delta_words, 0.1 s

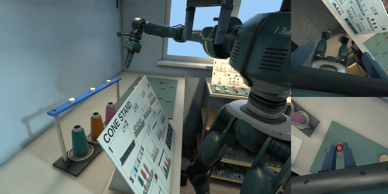R -93 223 904, -30 94 -15, -44 0 90, 16. L 154 38 478, 0 100 0, -41 0 91, 110. Base. Camera 1295, 1 42 91, 100 -3 0

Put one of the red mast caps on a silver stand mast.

R left 9 up 15 near 55 tipnear 1 ccw 7 tipleft 1 close 16 L right 0 B500500500
